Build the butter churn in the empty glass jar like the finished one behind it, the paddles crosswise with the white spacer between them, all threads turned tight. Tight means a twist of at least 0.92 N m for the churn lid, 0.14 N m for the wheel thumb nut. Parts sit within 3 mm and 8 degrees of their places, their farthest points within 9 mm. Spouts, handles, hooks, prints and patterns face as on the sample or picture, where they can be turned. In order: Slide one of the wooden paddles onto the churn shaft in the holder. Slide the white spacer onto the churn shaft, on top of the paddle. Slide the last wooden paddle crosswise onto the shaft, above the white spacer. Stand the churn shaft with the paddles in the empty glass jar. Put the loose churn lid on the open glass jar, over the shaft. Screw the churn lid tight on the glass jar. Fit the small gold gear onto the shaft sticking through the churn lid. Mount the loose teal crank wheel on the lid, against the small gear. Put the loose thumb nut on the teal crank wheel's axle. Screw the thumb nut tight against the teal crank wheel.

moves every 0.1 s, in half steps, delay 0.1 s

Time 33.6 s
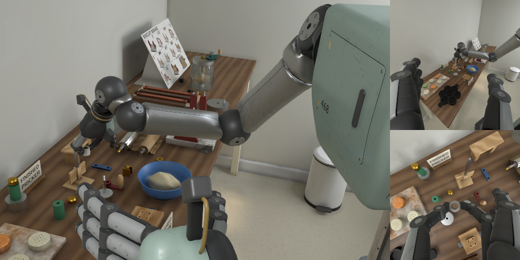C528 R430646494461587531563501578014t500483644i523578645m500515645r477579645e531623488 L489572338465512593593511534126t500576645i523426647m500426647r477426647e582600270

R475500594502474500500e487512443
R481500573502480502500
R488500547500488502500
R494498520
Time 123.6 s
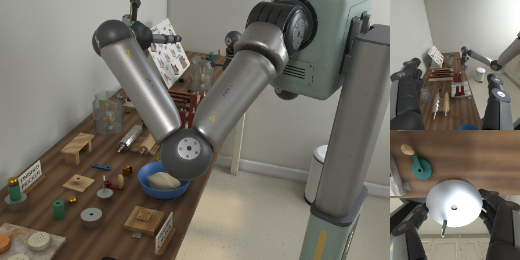C528 R548671670501600500522500598099t500440645i523552647m500557647r477552647e592632594 L471572526531512594594511467126t500576645i523426647m500426647r477426647e500600414

R504498498500500502500 B500499501
B502495507
R502498500 B506487518
B510477531
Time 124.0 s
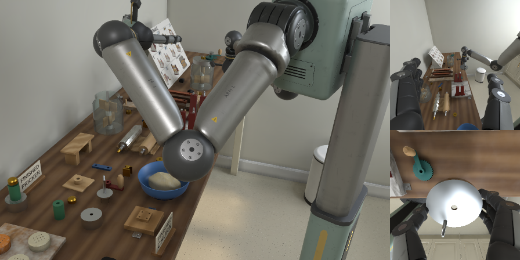C528 R546670670500600500520500598099t500440645i523552647m500557647r477552647e591632594 L472572525530512595594511469126t500576645i523426647m500426647r477426647e501600414

B514469542
B517462552
B520456559
B523451568
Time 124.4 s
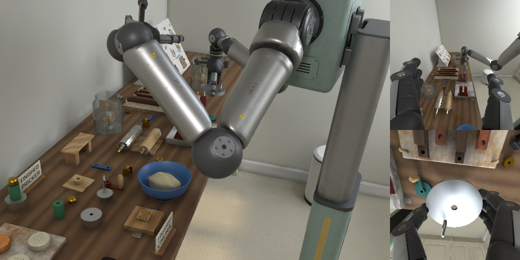C528 R530670677500600500509500600099t500440645i523552647m500557647r477552647e583632607 L473572525519512597597511480126t500576645i523426647m500426647r477426647e515600417

B525448573
B525447575
B526445576
B526447574
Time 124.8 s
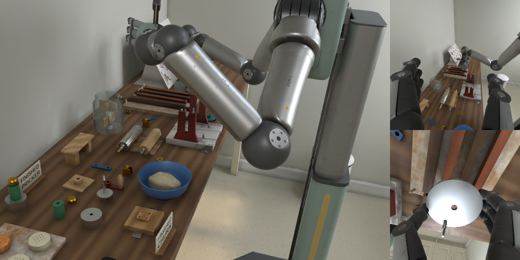C528 R493670684500600500484500599099t500440645i523552647m500557647r477552647e565632627 L476572522494512599599511504126t500576645i523426647m500426647r477426647e540600427

B524449571
B521454564
B519459558
B517465550
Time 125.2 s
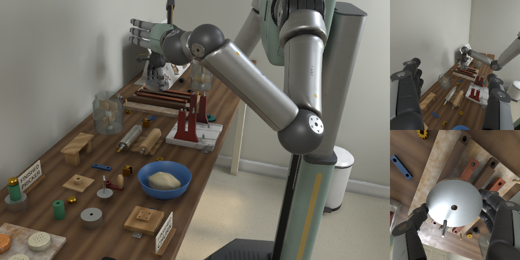C528 R462671684500600500464500593099t500440645i523552647m500557647r477552647e543632643 L478572522474512596596511525126t500576645i523426647m500426647r477426647e562600442

B513471540
B509479529
B505488516
hold
